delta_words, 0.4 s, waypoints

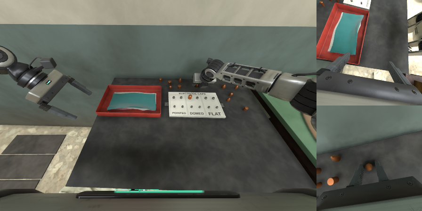R 244 439 508, 1 86 52, 100 0 -2, 34. L -296 313 253, 57 82 -3, -6 0 -100, 109. Base. Head 0 52. Camera 459, 0 79 61, 100 0 0

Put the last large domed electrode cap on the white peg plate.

R up 4 tipaway 0 close 34 L right 0 B500500500 E495495
